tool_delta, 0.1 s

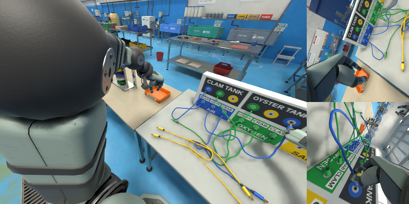R 589 405 244, 55 50 67, -74 -8 66, 0, tips 13 31 104, 14 46 106, 5 38 53, -8 36 46. L 8 289 414, -10 98 18, -86 0 -51, 11, tips 12 -23 105, 13 -56 105, 5 -36 62, -8 -34 55. Base. Head 35 41. Camera 1369, 0 66 75, 100 0 0

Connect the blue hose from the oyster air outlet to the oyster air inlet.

R499500504t503522490i505476488m500500500r500500500 L500500500500500500500t500500500i500500500m500500500r500500499 B500500500
